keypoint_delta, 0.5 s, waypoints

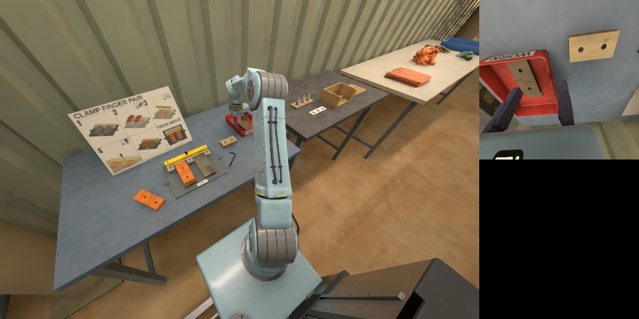R -17 531 731, 0 100 -1, -78 -1 -62, 61. Base. Camera 636, 0 76 66, 100 0 0

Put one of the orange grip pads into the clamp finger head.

R375494349492501509510501490 B500500500
